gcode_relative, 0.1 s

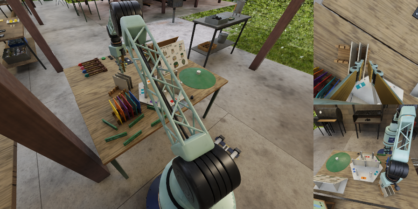R 1053 -199 203, 0 0 -100, 40 -92 0, 18. Base. Camera 43 162 848, 53 -40 -74, -61 -80 0

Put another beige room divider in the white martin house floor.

G91 G1 X-0.9 Y0.5 Z-8.9
